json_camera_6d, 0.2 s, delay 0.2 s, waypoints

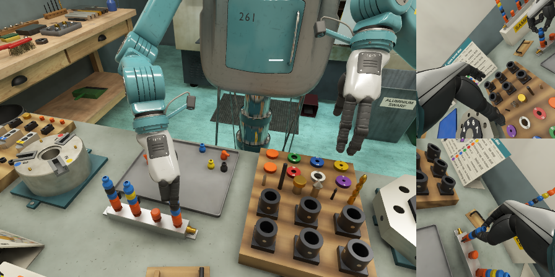R -72 114 496, 3 79 62, 24 60 -77, 2, tips 15 35 124, 16 60 125, 7 45 63. L 251 -21 466, 2 78 63, 28 -61 74, 96, tips 15 12 123, 21 -106 124, 4 -106 125. Base. Camera 533, -2 -77 -63
{"right": {"position": [-0.072, 0.114, 0.496], "rotation": [0.971, -0.168, 0.168, 0.236, 0.596, -0.768], "gripper": 0.002, "thumb": [0.015, 0.035, 0.124], "index": [0.016, 0.060, 0.125], "middle": [0.007, 0.045, 0.063]}, "left": {"position": [0.251, -0.021, 0.466], "rotation": [-0.959, -0.160, 0.233, 0.282, -0.610, 0.740], "gripper": 0.096, "thumb": [0.015, 0.012, 0.123], "index": [0.021, -0.106, 0.124], "middle": [0.004, -0.106, 0.125]}, "base": [0.000, 0.000, 0.000]}

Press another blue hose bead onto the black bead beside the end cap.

{"right": {"position": [-0.074, 0.128, 0.511], "rotation": [0.971, -0.168, 0.168, 0.236, 0.610, -0.756], "gripper": 0.000, "thumb": [0.016, 0.041, 0.122], "index": [0.017, 0.055, 0.124], "middle": [0.007, 0.044, 0.068]}, "left": {"position": [0.251, -0.020, 0.465], "rotation": [-0.959, -0.160, 0.234, 0.282, -0.612, 0.739], "gripper": 0.096, "thumb": [0.015, 0.012, 0.123], "index": [0.021, -0.106, 0.124], "middle": [0.004, -0.106, 0.125]}, "base": [-0.001, 0.000, 0.000]}
